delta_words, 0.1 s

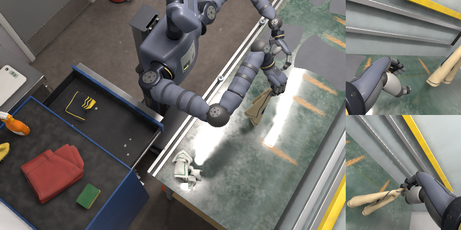R 417 1184 609, -3 97 -22, 86 -9 -51, 0, tips 14 53 119, 23 53 124, 4 59 125, -12 51 122, -28 53 109. L 524 1380 847, -35 64 -68, -85 9 52, 46, tips 15 -16 125, 21 -77 126, 4 -78 125, -13 -78 122, -27 -80 110. Base. Camera 1581, -1 92 38, 100 2 0

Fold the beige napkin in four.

R right 0t507524483i497481490m501486494r500500500l500501500 L right 0 open 1t500500500i500500500m500501500r500500500l500500500 B500500500
